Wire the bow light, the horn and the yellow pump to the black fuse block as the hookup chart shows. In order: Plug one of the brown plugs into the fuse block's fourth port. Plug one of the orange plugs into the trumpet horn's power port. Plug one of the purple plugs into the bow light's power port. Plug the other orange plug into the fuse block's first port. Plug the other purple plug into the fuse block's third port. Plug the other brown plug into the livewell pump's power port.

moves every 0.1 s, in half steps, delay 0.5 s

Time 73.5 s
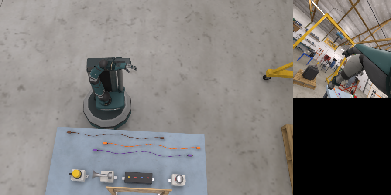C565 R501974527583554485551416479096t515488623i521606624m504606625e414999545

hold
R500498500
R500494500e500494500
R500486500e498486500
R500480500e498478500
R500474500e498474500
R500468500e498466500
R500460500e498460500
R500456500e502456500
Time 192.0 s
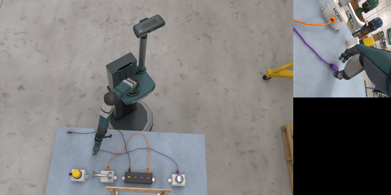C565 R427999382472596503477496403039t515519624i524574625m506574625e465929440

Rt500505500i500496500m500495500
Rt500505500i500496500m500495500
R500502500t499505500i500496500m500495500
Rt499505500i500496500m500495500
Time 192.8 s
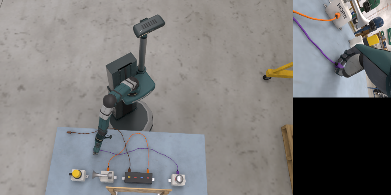C565 R427999382472596502477496403019t516529625i524564625m506561626e464932438

Ri500495500
Ri500494500
R500502502t500503499i499498499m500498499
Rt501511498i499496498m500495498
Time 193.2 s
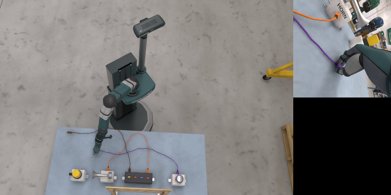C565 R427999382472596502477496403015t515530624i524560626m506560626e464932438

Rt502517496i498493497m500492497
Rt502518495i498491497m499492497
Rt502518494i498490496
R500496500m499491496
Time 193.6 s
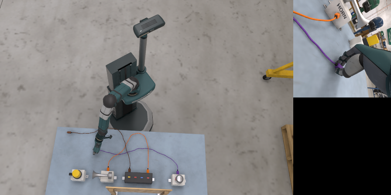C565 R427999382472596502477496403014t515529624i524556626m506560625e464932438

R500488500
R504474499500498500500t501515495i498491497m500493497
R510464499500496502500t501512497i498493498m500494498
R521460493502492502500
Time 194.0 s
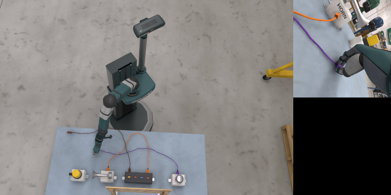C565 R427999382472596502477496403011t515531624i524557626m506558625e464932438

R537460489506486503500
R555464487509478505500t501513496
R568468483511474505500
R580474479513470504500
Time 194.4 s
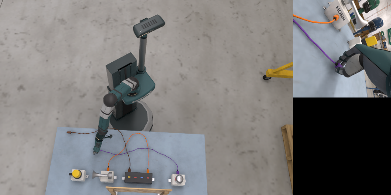C565 R428999382472596502478496402011t515531624i524557626m506558625e466928440

R586478477513468506500t501514496i499492497
R586478479511466507500
R586480479511466507500t501513496i499493497
R584482479511466507500
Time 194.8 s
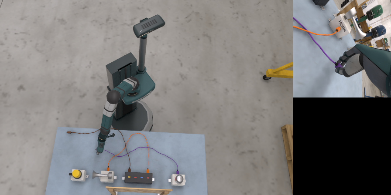C565 R439999379468595503493501400011t515531624i524556626m506558625e473921443

R580486481511466507500
R579490484511466509500
R575494484511466509500
R573496486511466509500
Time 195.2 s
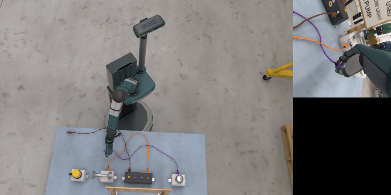C565 R456999375462593503517510402011t515531624i524556626m506558625e482917443

R571498487511468509500
R569498487511468509500
R569500487511466509500
R569500487511466509500
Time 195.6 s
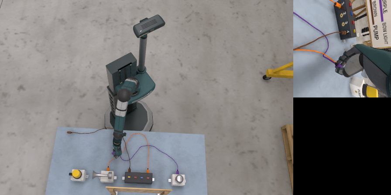C565 R472999371456590500540520411011t515531624i524556625m506558625e490916443

R569498487511466509500
R567498487511468509500
R565500485509468509500
R558506484509466509500
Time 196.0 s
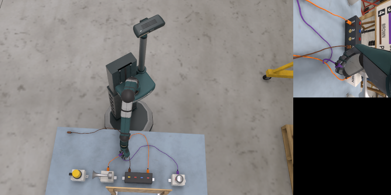C565 R486999368450587496559531426011t515531624i524556625m506558625e497916441

R552514483510466511500t501514496
R546520482509466509500
R540526481509468509500t501516495i498492498m499493497
R534530479509468509500t502518494i498491497m499492496
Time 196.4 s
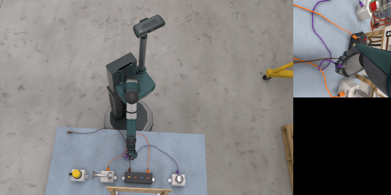C565 R499999364446584490573540445011t515531624i524556625m506558625e503918439

R529532476509470509500t502519494
R522528471507474507500
R518524467505480505500
R512520470503488504500
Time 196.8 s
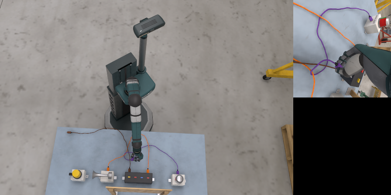C565 R509999360444580482581549468011t515531624i524556626m506558625e508923434

R507514475502494502500
R504508481500498500500
R500504488t502517495i498492497m500493497
R501502494t502515495i498493497m500494497
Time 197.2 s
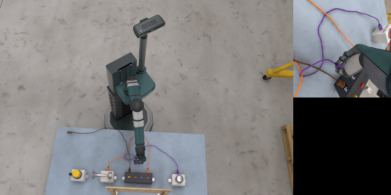C565 R513999354443578475582556487011t515531624i524556626m506558625e511931428

Rt501513496
R500500500
Ri499493498m500494498
Ri499494498
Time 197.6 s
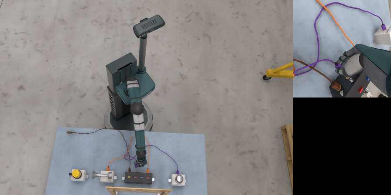C565 R514999350443578475582556489011t515531624i524556626m506558625e512936426

hold
hold
hold
hold
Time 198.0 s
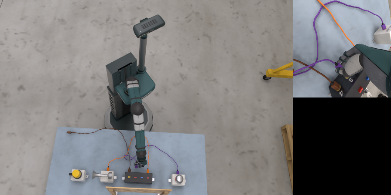C565 R514999349443578474582556489011t515531624i524556626m506558625e512936425

hold
hold
hold
hold
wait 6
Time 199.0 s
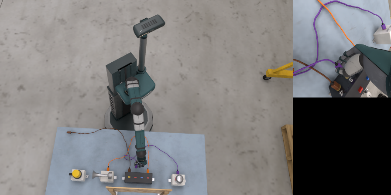C565 R514999349443578474582556489011t515531624i524556626m507558626e512936425

hold
hold
Rt502513497m499493497
hold
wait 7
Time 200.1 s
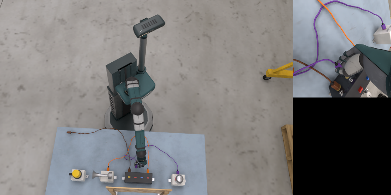C565 R514999349443578474582556489011t515531625i524556626m506558625e512936425

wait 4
R500498488
R499498478502502500500
R499500476
R499500476
R500500482
R500500486
R498500488
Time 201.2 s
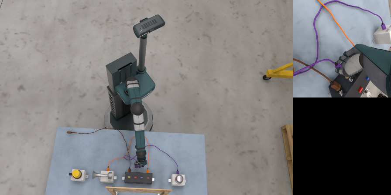C565 R514999348443578474582556489011t515531625i524556626m506558625e512937425

R499500490
R499500490
R501500492
Rt502516495i498493498m500493497
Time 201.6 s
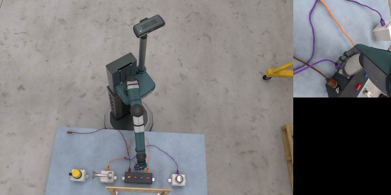C565 R514999343443578476582556489011t515531625i524556626m506558625e512940423

Rt502518494i498492497m500493496
Rt501519494i498491497m499492496
hold
hold
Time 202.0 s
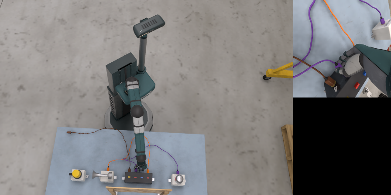C565 R514999341443578476582557489011t516531625i524556626m506558625e512942422

hold
Rt501522491i498488495m500490495
R499498496t503533485i496483493m499485492
Rt504536482i496481491m499483490
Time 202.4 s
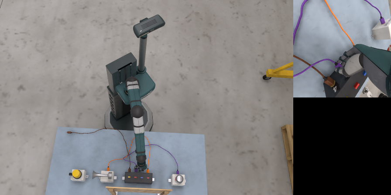C565 R514999341443578476582556489011t516531624i524557626m506558625e512942422

R500496498t504537482i495480491m499482490
hold
Rt504535484i490485494m501484492
R499498496t505537482i490483492m500481490
R499498492
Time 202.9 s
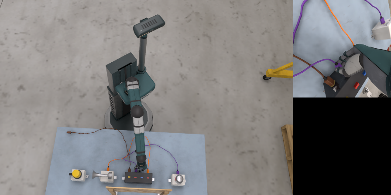C565 R514999341443578476582557489010t516532624i525556626m504557625e512942422

R496498488i493480490m498481490
R496498486
R496498482498500500500
R495496478
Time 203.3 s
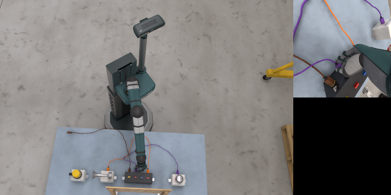C565 R514999341443578476582557489010t516533624i526556626m507558625e511942422

R495496476
R495498478
R495496474
R494496471
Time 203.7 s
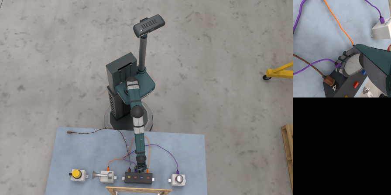C565 R514999340442578476582557489010t516533624i526556626m505558625e511943422

R494496469
R500502500500500500500
hold
hold
